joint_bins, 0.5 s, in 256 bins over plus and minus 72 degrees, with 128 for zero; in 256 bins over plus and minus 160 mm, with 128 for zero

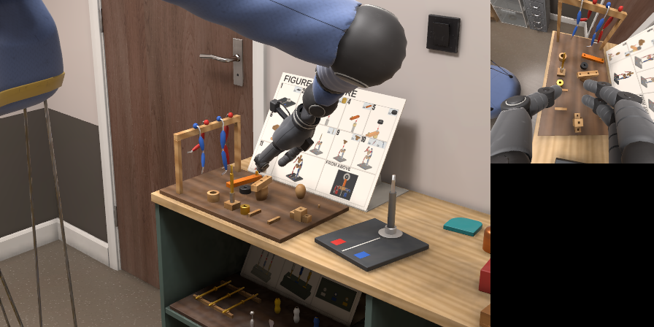R joints 42 65 -69 106 -39 4 122, 675 -276 166, 23 64 -73, 97 -15 17, 37, tips 0 -30 177, 15 29 178, -15 29 178. Torso joints 920. Base. Camera -769 -1290 825, 75 56 -35, 60 -80 -1

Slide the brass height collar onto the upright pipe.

116 118 126 118 145 132 109 61 128 128 128 128 128 128 128 128 128 128 128 128 128
